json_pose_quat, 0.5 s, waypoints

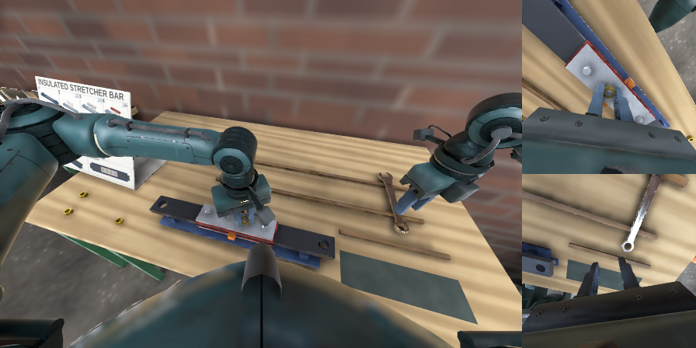R 330 -330 127, 0 0 -100, 26 -97 0, 34. L 326 40 76, -1 0 -100, -34 94 0, 18. Base. Head 0 46. Camera 110 0 457, 70 0 -72, 0 -100 0
{"right": {"position": [0.330, -0.330, 0.127], "rotation": [0.000, -0.992, -0.130, -0.001], "gripper": 0.034}, "left": {"position": [0.326, 0.040, 0.076], "rotation": [0.003, 0.174, -0.985, -0.001], "gripper": 0.018}, "base": [0.000, 0.000, 0.000], "head": [0.002, 0.800]}

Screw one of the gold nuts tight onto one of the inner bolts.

{"right": {"position": [0.331, -0.329, 0.127]}, "left": {"position": [0.327, 0.041, 0.076], "rotation": [-0.001, -0.355, -0.935, -0.001], "gripper": 0.000}}
